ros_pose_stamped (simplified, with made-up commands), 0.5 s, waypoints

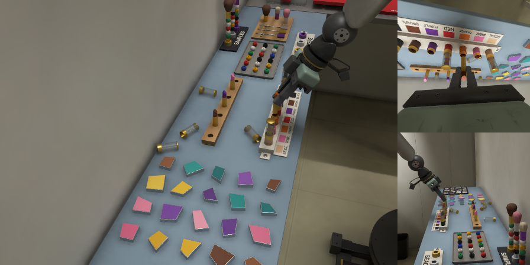R 589 152 100, 52 14 -85, -26 97 0, 12. Base. Camera 500 1000 689, 26 -72 -64, -95 -32 -3
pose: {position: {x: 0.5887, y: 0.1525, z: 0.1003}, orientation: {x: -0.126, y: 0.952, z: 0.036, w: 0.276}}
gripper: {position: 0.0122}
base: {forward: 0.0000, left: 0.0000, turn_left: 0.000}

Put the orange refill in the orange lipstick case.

pose: {position: {x: 0.5882, y: 0.1515, z: 0.0725}, orientation: {x: -0.127, y: 0.953, z: 0.032, w: 0.271}}
gripper: {position: 0.0003}
base: {forward: 0.0001, left: 0.0000, turn_left: 0.000}
